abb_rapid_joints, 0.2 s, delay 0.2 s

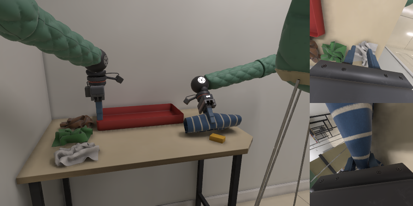R joints 45 44 -80 108 98 -80 -1, 482 -93 57, -63 33 -71, 58 -41 -71, 31. L joints 74 60 -100 109 74 -71 -66, 683 348 141, 0 0 -100, -88 47 0, 35. Torso joints 865. Base. Camera -55 697 417, 73 -62 -28, -65 -76 0
T_ROB_R: MoveAbsJ [45.1,43.8,-80.1,107.6,98.2,-80.3,-0.9], vmax, fine, tool0;
T_ROB_R: g_MoveTo 30.7;
T_ROB_L: MoveAbsJ [74.4,60.4,-99.6,109.0,74.3,-70.6,-66.0], vmax, fine, tool0;
T_ROB_L: g_MoveTo 34.7;
Set_torso [865.0];
Set_base [0.0,0.0,0.0];

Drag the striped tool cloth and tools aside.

T_ROB_R: MoveAbsJ [44.9,43.4,-80.0,105.0,98.3,-80.7,-3.1], vmax, fine, tool0;
T_ROB_R: g_MoveTo 28.0;
